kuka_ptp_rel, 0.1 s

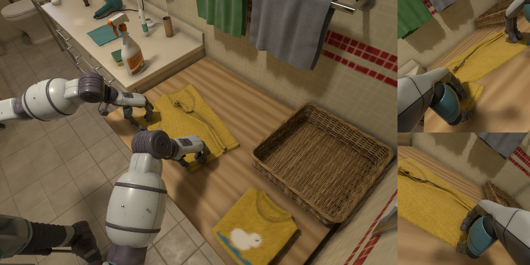R joints 25 21 -38 112 -2 -84 47, 594 -60 21, 1 0 -100, 100 -10 1, 28, tips 21 34 153, 30 82 155, 6 82 154. L joints 9 36 -18 121 19 -71 28, 531 237 22, -1 -1 -100, -100 9 1, 29, tips 22 -33 154, 30 -82 155, 6 -83 154. Torso joints 550. Base. Camera 404 -467 771, 30 53 -79, 82 -57 -7

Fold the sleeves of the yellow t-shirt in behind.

R: GRIP(28.3)
L: PTP_REL {A1 0.06, A2 0.03, A3 0.03, A4 -0.16, A5 0.10, A6 0.11, A7 -0.07}
L: GRIP(29.0)
